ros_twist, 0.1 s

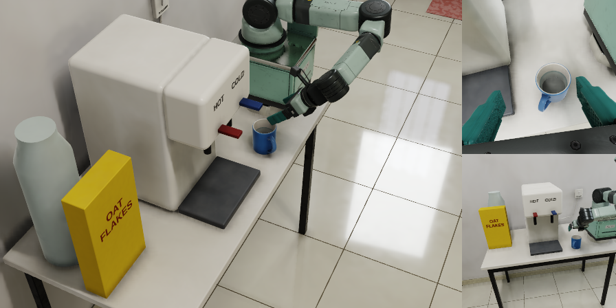R 276 160 206, -5 -72 -69, -100 7 0, 94. Camera 1747 755 1492, -65 -34 -68, -45 89 -2

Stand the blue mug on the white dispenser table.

finished: true
